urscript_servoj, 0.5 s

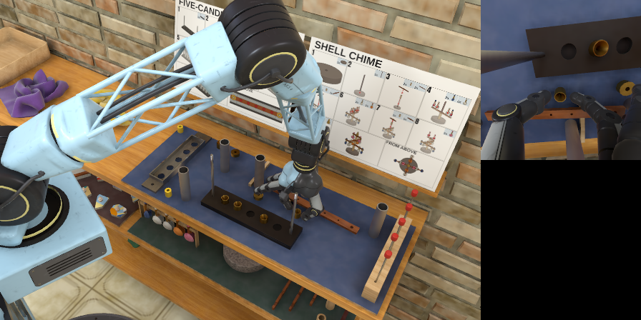R joints 27 58 25 102 -45 30 -77, 718 -90 40, 0 1 -100, -25 97 1, 34, tips 0 -30 176, 30 124 157, 0 28 178, -30 125 157. Torso joints 593. Camera 79 -702 1078, 42 58 -70, 82 -57 1
servoj([0.4710, 1.0118, 0.4362, 1.7838, -0.7867, 0.5211, -1.3389])
rq_move(197)
set_thumb([0.000, -0.030, 0.176])
set_index([0.030, 0.124, 0.157])
set_middle([0.000, 0.028, 0.178])
set_ring([-0.030, 0.125, 0.157])
set_torso([0.593])

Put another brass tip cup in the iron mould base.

servoj([0.4715, 1.0133, 0.4345, 1.7842, -0.7879, 0.5188, -1.3390])
rq_move(244)
set_thumb([0.000, -0.023, 0.175])
set_index([0.030, 0.123, 0.158])
set_middle([0.000, 0.018, 0.176])
set_ring([-0.030, 0.124, 0.157])
